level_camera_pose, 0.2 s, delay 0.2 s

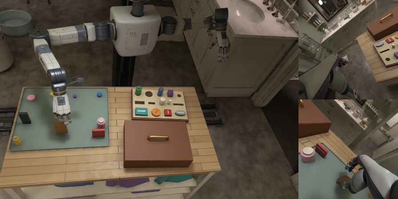R -258 1025 659, 0 100 0, 30 0 -96, 35, tips 15 22 124, 24 72 126, 7 72 126, -10 40 66, -22 39 59. L 532 854 1085, 0 100 0, -34 0 94, 96, tips 15 12 123, 21 -106 124, 4 -106 125, -13 -107 122, -28 -104 102. Base. Camera 1153, 12 77 62, 99 -15 0
R435756415500600500530500404035t500500500i500500500m500500500r500500500l500500500 L633713521500600500466500594096t500500500i500500500m500500500r500500500l500500500 B500500500

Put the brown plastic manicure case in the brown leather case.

R426760411500600500528500404035i500500499 L633714521
